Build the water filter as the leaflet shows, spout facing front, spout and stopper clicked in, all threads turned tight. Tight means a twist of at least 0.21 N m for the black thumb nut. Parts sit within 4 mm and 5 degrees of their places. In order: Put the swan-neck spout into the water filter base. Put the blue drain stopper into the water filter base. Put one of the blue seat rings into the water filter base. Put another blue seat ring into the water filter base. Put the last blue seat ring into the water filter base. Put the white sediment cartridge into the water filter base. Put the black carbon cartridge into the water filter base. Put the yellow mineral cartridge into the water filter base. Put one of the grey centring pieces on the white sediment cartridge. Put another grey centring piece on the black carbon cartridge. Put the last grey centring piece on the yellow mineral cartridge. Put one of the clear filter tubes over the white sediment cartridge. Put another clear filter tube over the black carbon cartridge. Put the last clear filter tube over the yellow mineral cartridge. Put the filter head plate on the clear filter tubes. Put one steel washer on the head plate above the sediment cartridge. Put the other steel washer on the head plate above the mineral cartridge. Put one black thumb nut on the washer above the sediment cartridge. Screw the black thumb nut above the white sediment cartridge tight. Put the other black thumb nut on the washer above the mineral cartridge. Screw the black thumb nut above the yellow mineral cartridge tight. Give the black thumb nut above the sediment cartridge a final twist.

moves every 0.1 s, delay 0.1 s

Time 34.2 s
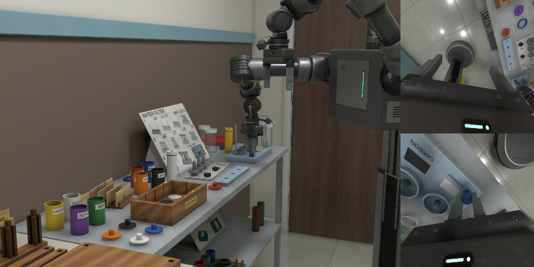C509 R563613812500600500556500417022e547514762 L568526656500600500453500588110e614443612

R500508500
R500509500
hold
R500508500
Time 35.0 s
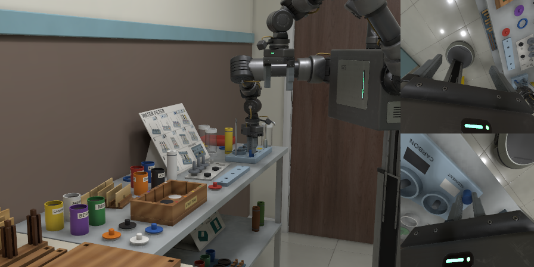C509 R563614812499600500556500417022e546515762 L568526656500600500453500588110e614443612

R500497499
hold
hold
hold
hold
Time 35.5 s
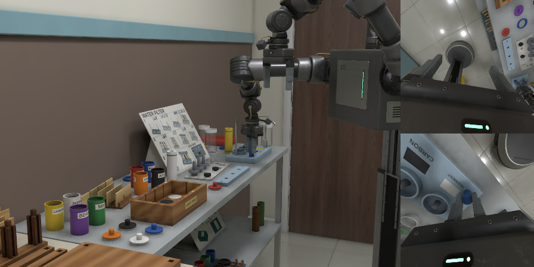C509 R563614812500600500556500417022e546515762 L568526657500600499453501588110e614443612

R500499499500500500500
hold
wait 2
R500500500
hold
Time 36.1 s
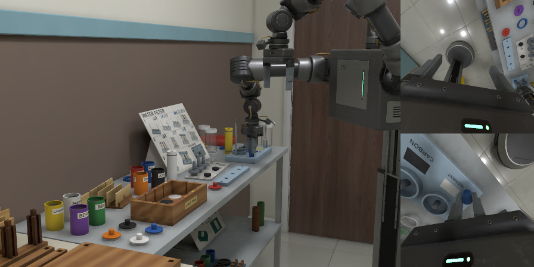C509 R563614812500600500556500417022e546515762 L568526657500600499453500588110e614443612

hold
hold
R500500500500500500512
hold
hold
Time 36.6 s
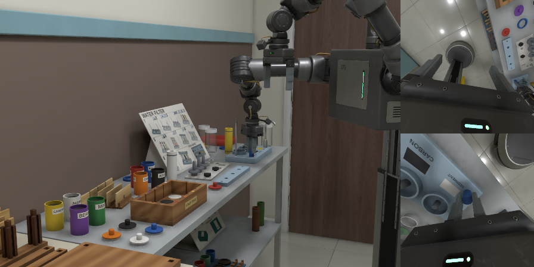C509 R563614812500600500556500417026e546515762 L568526656500600500453500588110e614443612

hold
hold
hold
R501491499
R501482500499499500500
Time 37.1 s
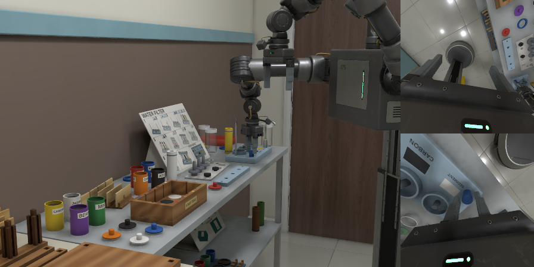C509 R563613812500600500556500417034e546515762 L568526656500600500453500588110e614443612

R503472502
R510466505500498500478
R520463512500496500500
R530465518500495499500
